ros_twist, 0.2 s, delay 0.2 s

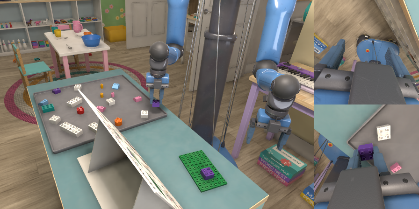R 365 -214 874, 5 -1 -100, 31 -95 2, 30. L 491 227 866, 0 0 -100, 0 -100 0, 94. Base. Camera 1198 21 1394, -82 -23 -53, -29 96 4

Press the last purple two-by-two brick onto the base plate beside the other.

right_twist: {linear: {x: 0.170, y: 0.162, z: 0.004}, angular: {x: 0.01, y: 0.03, z: 0.25}}
right_gripper: {position: 0.000}
left_twist: {linear: {x: 0.000, y: 0.000, z: 0.000}, angular: {x: 0.00, y: 0.00, z: 0.00}}
left_gripper: {position: 0.094}
cmd_vel: {linear: {x: 0.000, y: 0.000}, angular: {z: 0.00}}
